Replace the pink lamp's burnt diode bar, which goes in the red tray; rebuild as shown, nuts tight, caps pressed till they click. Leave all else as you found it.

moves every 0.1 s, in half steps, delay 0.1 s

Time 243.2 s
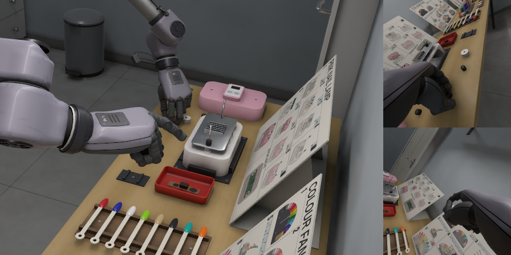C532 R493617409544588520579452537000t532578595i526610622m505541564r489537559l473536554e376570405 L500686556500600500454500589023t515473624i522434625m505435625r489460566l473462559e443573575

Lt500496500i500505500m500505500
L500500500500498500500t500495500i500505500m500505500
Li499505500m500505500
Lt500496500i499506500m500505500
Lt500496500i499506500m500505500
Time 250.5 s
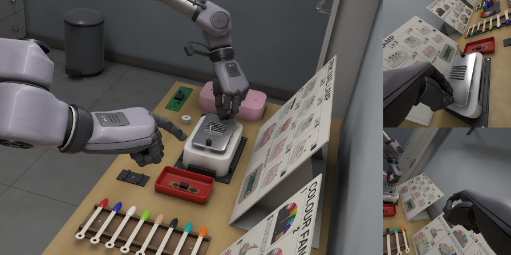C532 R493617409544588520579452537000t532578595i526610622m505541564r489537559l473536554e376570405 L535669539500600500453500588007t514467624i521445626m505444626r488457556l472460551e457579566

Lt500501500
Lt500503500i500497500m500497500
L500498500t500507500i501491500m500491500r500501503l500501502
L500488500t501511500i501485499m500486499r500502506l501502505
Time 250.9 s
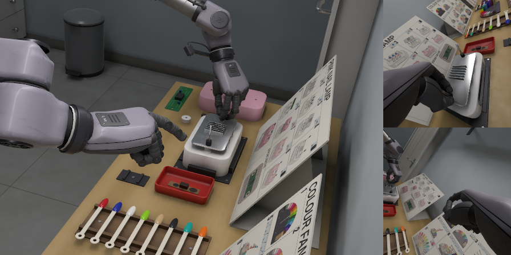C532 R493617409544588520579452537000t532578595i526610622m505541564r489537559l473536554e376570405 L535669539500600500453500588011t514468624i521443626m505442626r488457556l472460551e457579566

L500472500t501510500m500490500r500503507l501502506
L500448500t501504500i501494500r500502506l500501505
L499428502t500499500r500501504l500501503
L497428508500498500500i500501501l500501502
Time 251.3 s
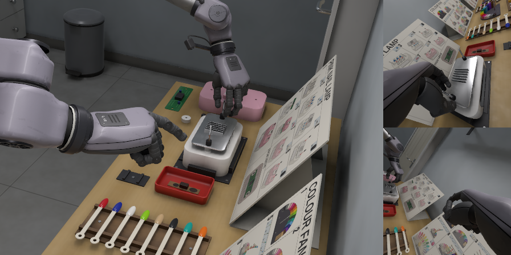C532 R493617409544588520579452537000t532578595i526610622m505541564r489537559l473536554e376569405 L535660539500600500453500588033t515478624i523430625m505430625r489460564l473462558e453576572

L493446517500494500500t500498500i500501500r500500502
L483472534500486500500l500500501
L473498555500478500500
L462522574499470502500
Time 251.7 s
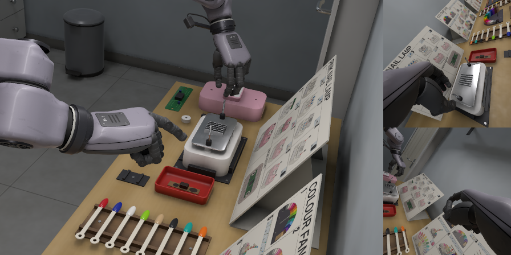C532 R493617409544588520579452537000t532578595i526610622m505541564r489537559l473536554e376569405 L531651546500600500445500583030t515476624i522431625m505430626r489460566l473463559e448569583

L457534585500464500500
L453542594500460500500
L454544592500460500500
L453546594501460498500
